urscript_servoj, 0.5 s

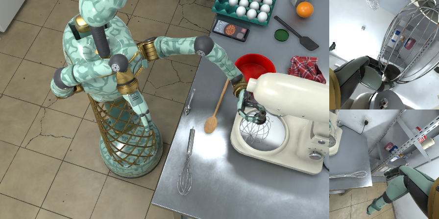R joints 153 -1 75 55 120 93 -127, 379 15 1235, 0 0 -100, 100 0 0, 81, tips 13 -10 103, 18 89 104, 3 90 105. L joints 134 32 -31 90 -56 92 -66, 511 393 1113, 89 33 32, -32 94 -8, 23, tips 14 -20 105, 20 -57 106, 5 -54 105. Torso joints 669. Camera 866 -111 2273, -41 17 -90, 45 89 -3
servoj([2.6748, -0.0170, 1.3133, 0.9595, 2.0925, 1.6290, -2.2092]) # right
rq_move(0) # right
set_thumb([0.013, -0.010, 0.103]) # right
set_index([0.018, 0.089, 0.104]) # right
set_middle([0.003, 0.090, 0.105]) # right
servoj([2.3415, 0.5657, -0.5447, 1.5769, -0.9780, 1.5979, -1.1460]) # left
rq_move(183) # left
set_thumb([0.014, -0.020, 0.105]) # left
set_index([0.020, -0.057, 0.106]) # left
set_middle([0.005, -0.054, 0.105]) # left
set_torso([0.669])

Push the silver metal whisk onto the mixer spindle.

servoj([2.6749, -0.0143, 1.3130, 0.9625, 2.0923, 1.6286, -2.2090]) # right
servoj([2.3195, 0.6470, -0.6023, 1.4890, -1.0239, 1.6380, -1.0830]) # left
rq_move(230) # left
set_thumb([0.016, -0.049, 0.093]) # left
set_index([0.018, -0.038, 0.099]) # left
set_middle([0.005, -0.045, 0.101]) # left
